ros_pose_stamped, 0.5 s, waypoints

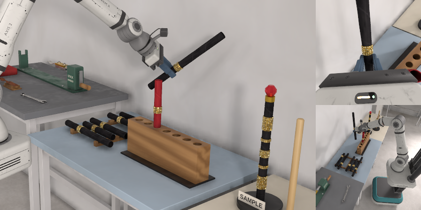R 609 -358 308, 57 -44 -69, -80 -50 -34, 24. Camera -929 -1235 720, 82 50 -29, 53 -85 3
pose: {position: {x: 0.6093, y: -0.3580, z: 0.3082}, orientation: {x: 0.771, y: -0.500, z: 0.392, w: 0.031}}
gripper: {position: 0.0244}

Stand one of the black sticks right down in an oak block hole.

pose: {position: {x: 0.5463, y: -0.4690, z: 0.3229}, orientation: {x: 0.765, y: -0.329, z: 0.550, w: 0.063}}
gripper: {position: 0.0186}
